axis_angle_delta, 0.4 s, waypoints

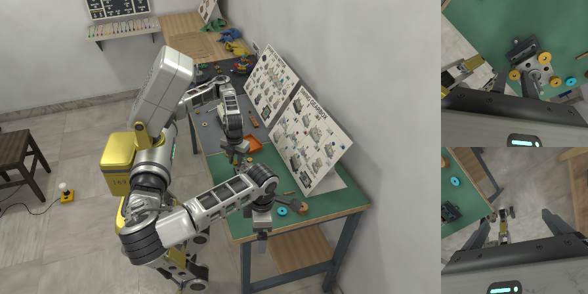R 380 -309 292, 0 0 -100, 0 -100 0, 110. L 327 125 126, 0 0 -100, 84 -54 0, 29. Base. Camera 309 -805 1055, -3 74 -67, 100 0 -5

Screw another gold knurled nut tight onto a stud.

right position: 0.0 0.0 0.0
left position: 0.0 0.0 0.0; rotation: 0.00 0.00 1.00 12.9
base: 0.0 0.0 0.0
